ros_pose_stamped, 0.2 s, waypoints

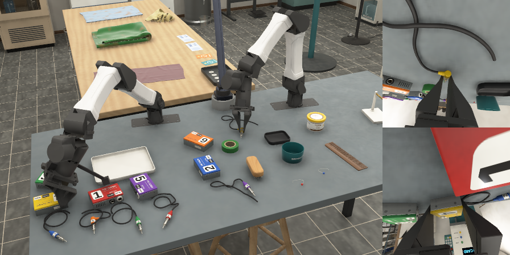R 505 -627 17, 13 -61 -79, 98 20 0, 62. L 234 19 14, 46 -18 -87, 37 93 1, 13. Camera 1529 -363 831, -85 12 -51, 17 99 -4
right_pose: {position: {x: 0.5052, y: -0.6273, z: 0.0171}, orientation: {x: 0.597, y: 0.732, z: -0.206, w: 0.254}}
right_gripper: {position: 0.0619}
left_pose: {position: {x: 0.2339, y: 0.0186, z: 0.0138}, orientation: {x: 0.184, y: 0.949, z: -0.044, w: 0.253}}
left_gripper: {position: 0.0131}

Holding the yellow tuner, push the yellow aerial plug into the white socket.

right_gripper: {position: 0.0498}
left_pose: {position: {x: 0.2338, y: 0.0188, z: 0.0139}, orientation: {x: 0.184, y: 0.949, z: -0.044, w: 0.253}}
left_gripper: {position: 0.0014}
